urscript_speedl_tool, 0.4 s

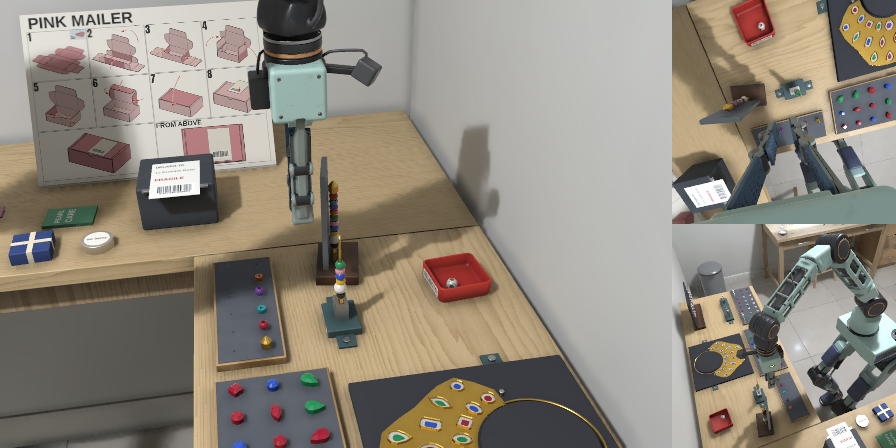R -52 430 755, 0 100 -1, 16 -1 -99, 22. Base. Camera 594, -1 52 85, 100 2 0

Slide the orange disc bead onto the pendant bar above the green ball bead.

speedl(in_tool([-0.108, -0.109, 0.156, 0.00, 0.00, 0.00]), a=5)
rq_move(214)
set_base([0.000, 0.000, 0.000])
